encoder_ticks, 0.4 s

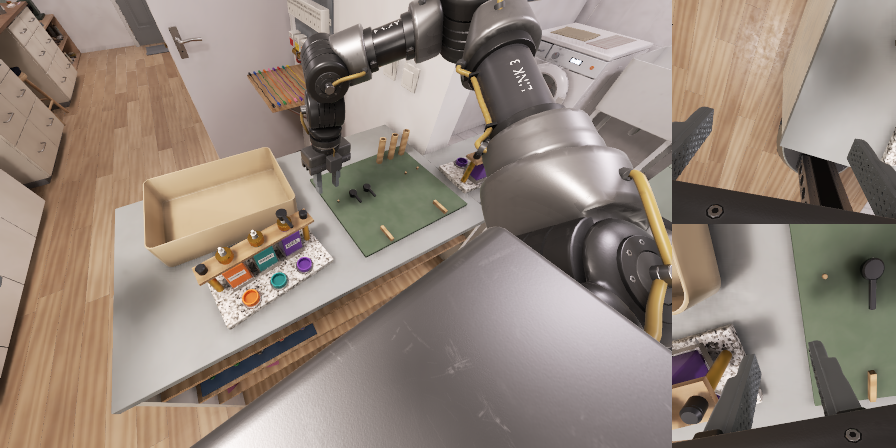R joints 113 36 -122 105 -67 13 -22, 519 -290 149, -1 1 -100, -2 -100 -1, 40. L joints 132 39 -131 101 -72 29 144, 523 357 268, 0 0 -100, 0 -100 0, 110. Torso joints 797. Base. Head -34 53. Camera 112 -41 604, 50 -34 -80, -56 -83 0
3332,2458,657,3245,1281,2201,1796,40,3547,2490,554,3192,1228,2372,3692,110,797,0,0,2048,1660,2649

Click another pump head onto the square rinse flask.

3267,2533,621,3115,1302,2176,1632,40,3545,2490,553,3192,1229,2371,3693,110,798,0,0,2048,1660,2649
